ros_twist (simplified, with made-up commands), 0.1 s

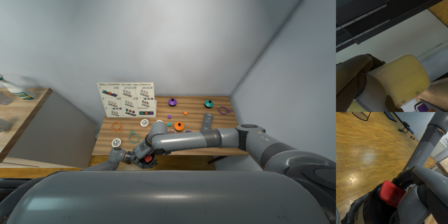R 243 125 999, 1 2 -100, -48 87 1, 94, tips 14 -17 120, 28 94 126, 6 95 126, -17 93 121. L 257 103 877, 47 -84 -26, 88 47 6, 67, tips 17 -2 125, 28 -95 126, 6 -76 125, -16 -82 121. Base. Head 0 58. Camera 120 0 1655, 53 0 -85, 0 -100 0

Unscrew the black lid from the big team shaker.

right_twist: {linear: {x: -0.006, y: -0.006, z: 0.001}, angular: {x: 0.01, y: 0.01, z: 1.42}}
right_gripper: {position: 0.080}
right_thumb: {thumb_x: 0.012, thumb_y: 0.005, thumb_z: 0.006}
right_index: {index_x: 0.000, index_y: 0.000, index_z: 0.000}
right_middle: {middle_x: 0.000, middle_y: 0.000, middle_z: 0.000}
right_ring: {ring_x: 0.000, ring_y: 0.000, ring_z: 0.000}
left_twist: {linear: {x: 0.000, y: 0.000, z: 0.000}, angular: {x: 0.00, y: 0.00, z: 0.00}}
left_gripper: {position: 0.052}
left_thumb: {thumb_x: 0.000, thumb_y: 0.000, thumb_z: 0.000}
left_index: {index_x: 0.000, index_y: 0.000, index_z: 0.000}
left_middle: {middle_x: 0.000, middle_y: 0.000, middle_z: 0.000}
left_ring: {ring_x: 0.000, ring_y: 0.000, ring_z: 0.000}
cmd_vel: {linear: {x: 0.000, y: 0.000}, angular: {z: 0.00}}
head: {pan: 0.00, tilt: 0.00}
